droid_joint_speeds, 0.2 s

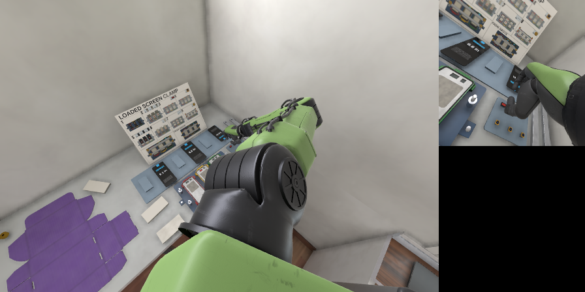R joints -45 66 68 4 85, 242 -639 65, 5 -2 -100, 90 -43 5, 9, tips 17 30 107, 18 64 108, 6 44 74, -10 40 66. Torso joints 845. Base. Head -68 53. Camera 77 -70 793, 23 -56 -79, -93 -37 0

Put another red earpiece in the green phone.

[0.00, -0.03, -0.14, 0.15, -0.01, 0.90, 0.000, 0.000, 0.000, 0.000, 0.000, 0.000, 0.000, 0.000, 0.000, 0.000, 0.000, 0.000, 0.000, 0.000, 0.000, 0.00, 0.00, 0.00]
